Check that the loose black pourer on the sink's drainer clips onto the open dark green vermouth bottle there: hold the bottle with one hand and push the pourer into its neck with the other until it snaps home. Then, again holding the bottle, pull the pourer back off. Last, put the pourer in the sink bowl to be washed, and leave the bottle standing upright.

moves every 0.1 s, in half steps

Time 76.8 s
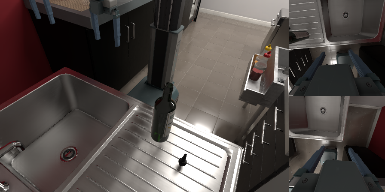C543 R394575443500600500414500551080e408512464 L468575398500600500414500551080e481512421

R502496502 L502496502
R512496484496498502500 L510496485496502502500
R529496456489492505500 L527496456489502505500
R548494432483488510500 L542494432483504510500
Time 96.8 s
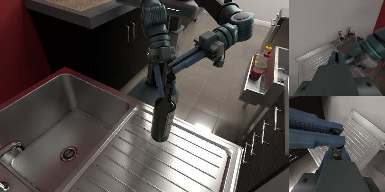C543 R520593348520572434404500471030e506547415 L521569350417533455455506589009e571547404

hold
hold
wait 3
L499494506
hold
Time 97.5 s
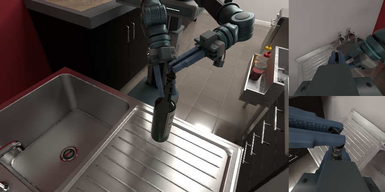C543 R520593348520572434404500471030e506547415 L521568350417532455455506589009e571547404

L497494506
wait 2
L500494504
R499496504500500500525
hold
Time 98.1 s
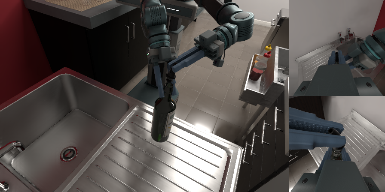C543 R520593348520572434404500471030e507547415 L520568350417532455455506589009e571547404

hold
hold
R500496502
hold
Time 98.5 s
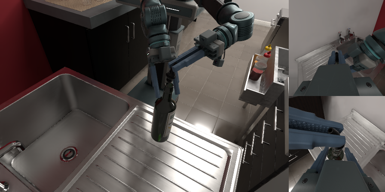C543 R520593348520572434404500471055e506547415 L520568350417532455455506589009e571547404

R494494517 L488494500
R484494546 L465494492
R469494576498502498500 L444494487
R459492594498506498500 L436496486
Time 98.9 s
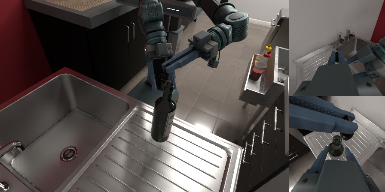C543 R518593354520572434404500471055e504547424 L516568349416532455455505589009e565547402

R454490599496508499500 L432502484500500496500
R451488595496508499500 L420512486503500492500
R449488591496510499500 L410528487508498485500
R448488587494512499500 L408544491511498478500
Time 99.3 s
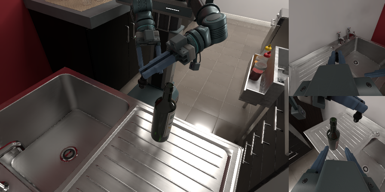C543 R507591377516570430403500478055e497547446 L497572344419538456455506589009e550547398

R448486587494512499500 L409554499515500472500
R449486589494512501500 L412560507516500470500
R451486591494512501500 L417562512518500467500
R451486593494512499500 L422562520518500466500
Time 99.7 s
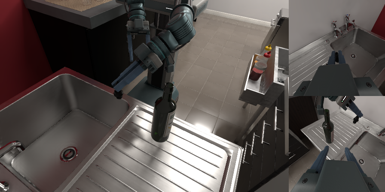C543 R496589395510566426401500487055e491547467 L478585345429559462456505590009e528547394

R453486591494512499500 L431558527518500466500
R457488590494512499500 L436554532518500466500
R461488588494512501500 L442550537518500466500
R461486588494512501500 L447546543518500466500
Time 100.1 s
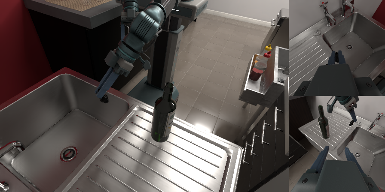C543 R487587414503563422400500495055e486547488 L464597351446579471457504590009e506547394

R463488587494510499500 L451540546518500466500
R465488587496510500500 L454536550518500466500
R466488585494512501500 L455530556518500467500
R468486585494512501500 L459524560518500467500
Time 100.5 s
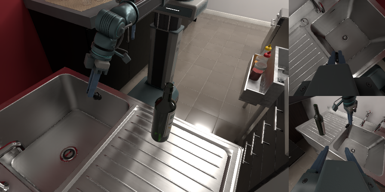C543 R480585430498560420400500502055e483547507 L455605360465592481458503591009e485547396

R472488582494510501500 L463518559516500470500
R478490567496508500500 L470510550513500474500
R486492546498506500500 L480504537510500483500
L492500517
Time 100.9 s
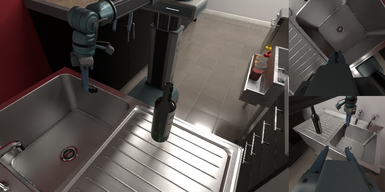C543 R474584446492557418400500510055e482547522 L447609371485599492458501591009e469547399

hold
L500496502
hold
R500498504 L500496502
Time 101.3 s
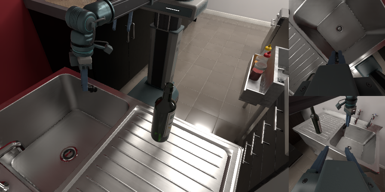C543 R474584446492557418400500510055e482547522 L447610372486599492458501591009e468547399

R500502504 L500502502
R500510502e498512500 L500508502e498512498
R500518502e498520500 L500516502e498520498
R500524502e500528500 L500524502e498528498
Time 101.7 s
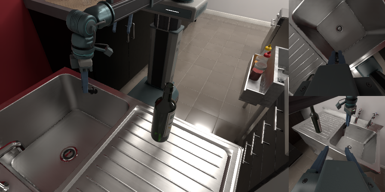C543 R474587446492558419400500510055e482550522 L447613372486599492458501591009e468550399

R500530504e500534500 L500530502e498534498
R500536502e500538498 L500536502e498538498
R500544502e500542496 L502544502e498542496
R500550502e500546496 L502550502e496546497
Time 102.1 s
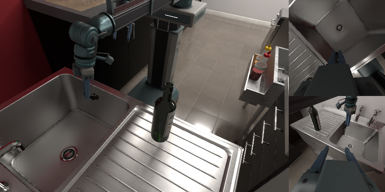C543 R474596446492558419400500510055e482558522 L447621372486599493458501591009e468558399

R500556502e499544494 L500556502e493544495
R500552502e499544494 L500554502500500500500e494544497
R500550502e500544498 L500554502e496544497
R502546504e500544500 L500552502e500544498
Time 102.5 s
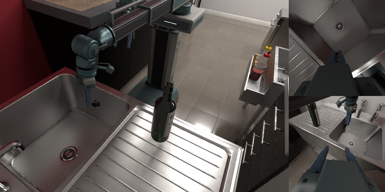C543 R474606446492559420400500510055e482568522 L447632372487599493458501591009e468568399

R502548502e500544498 L500554502e500544498
R500546502e500544498 L500552502e500544498
R500546502e498544498 L500552502e500544500
R500546502e500544500 L500552502e500544500
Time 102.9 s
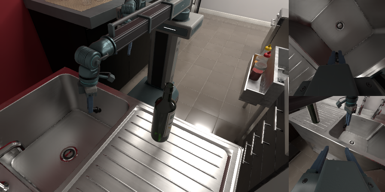C543 R474616447492559419400500510055e482578522 L447642372487599493458501591009e468578399

R500548502e500546498 L500552502e500546498
R500548502e500544498 L500552502e500544498
R500548502e500544498 L500552502e500544498
R500548502e500544498 L502554502e498544498
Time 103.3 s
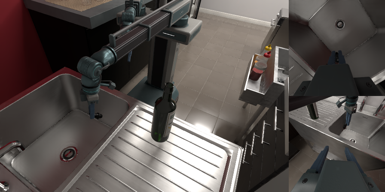C543 R474626446492559420400500510055e482588522 L447652372487599493458501591009e468588399

R500550502e500546498 L502554502e498546498
R500548502e500544498 L500554500e498544498
R500546502e500544500 L500552500e500544498
R500546502e500544500 L500552502e500544500
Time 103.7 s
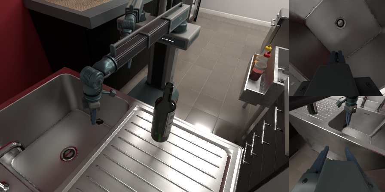C543 R474636446492559420400500510055e482598522 L447662372487599493458501591009e468598398

R502546502e500544500 L500552502e500544500
R502546502e500544500 L500552502e498544500
R500548502e500546500 L500552502e498546500
R500548502e498544498 L500554502e498544500
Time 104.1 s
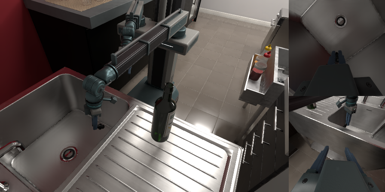C543 R474646446492559420400500510055e482608522 L447672372487599493458501591009e468608398

R500548502e500544498 L500552502e498544500
R500548502e500546498 L500554502e498546498
R500548502e500544498 L500554502e500544500
R500548502e500544498 L500554502e500544498
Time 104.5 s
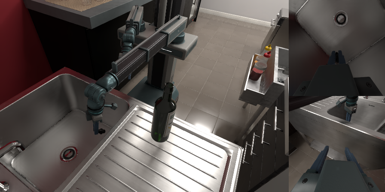C543 R474656447492559420400500510055e482618522 L447681372487599493458501591009e468618398

R500546502e500546500 L500552502e500546500
R500546502e500546500 L500552500e500546500
R500548502e500544498 L500552500e500544498
R500548502e500544498 L502554502e500544498
